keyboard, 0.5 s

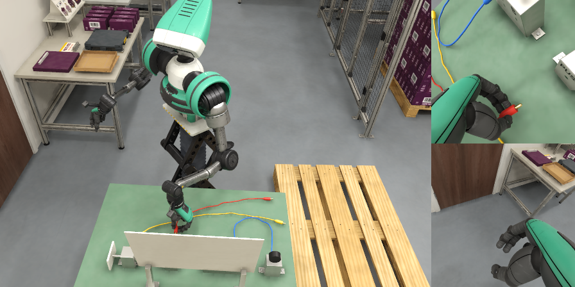R -588 1243 1522, -20 95 -25, -51 12 85, 27, tips 15 26 125, 24 68 126, 6 68 125, -10 40 66, -21 39 60. L -127 1326 963, -42 91 -2, -91 -42 4, 8, tips 15 -36 123, 23 -59 125, 6 -59 124, -10 -43 56, -22 -42 51. Base. Camera 1380, 2 66 75, 100 -3 0

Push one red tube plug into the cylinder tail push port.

R> x1 L> a1 f1 s34 x8
